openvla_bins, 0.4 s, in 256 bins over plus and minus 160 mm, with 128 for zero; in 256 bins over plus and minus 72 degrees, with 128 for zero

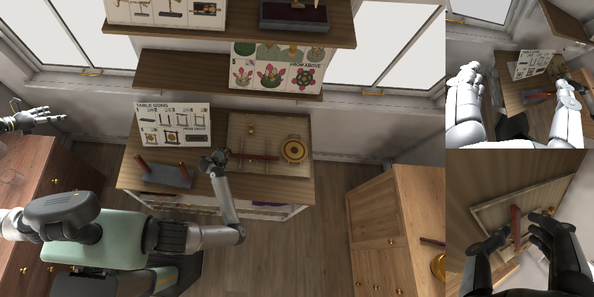R 19 43 1473, 43 -17 89, 0 -98 -18, 29, tips 0 -24 145, 23 23 147, 0 22 147, -23 23 146. L -734 -144 1124, 57 -31 76, 82 19 -54, 126, tips 0 76 145, 23 -74 147, 0 -74 147, -23 -74 147. Base. Camera 1479, 0 -39 -92

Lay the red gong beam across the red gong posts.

164 112 139 91 134 135 60 128 128 128 128 128 128 128 128 128 128 128 128 128 128 128 128 128 128 255 128 128 128 128 128 128 128 128 128 128 128 128 128 128 128
